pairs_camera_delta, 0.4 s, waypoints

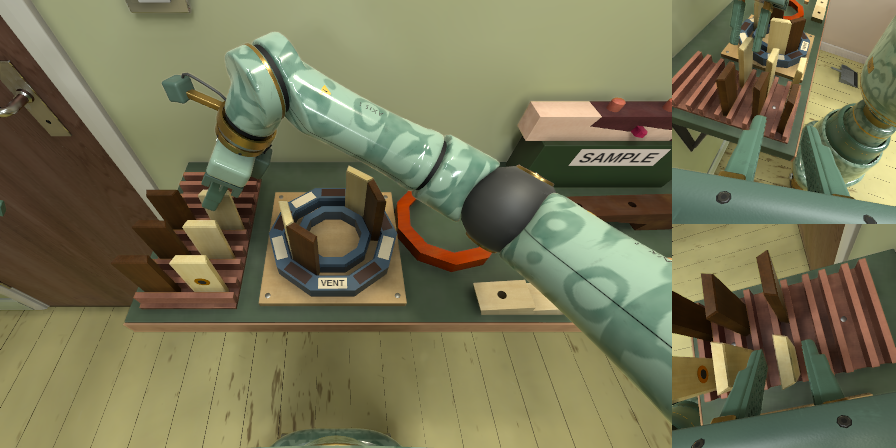R -184 -49 471, -54 49 68, 2 -81 59, 34. L -392 -2 340, 83 23 50, 13 80 -58, 34. Base. Head 0 54. Camera 472, 0 -59 -81

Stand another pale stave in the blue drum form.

R: position x=-2 y=+6 z=+6 rotation rx=+0.0 ry=-0.1 rz=+0.0 | base forward=+0 left=+0 turn_left=+0.0 | head pan=+0.0 tilt=-0.1
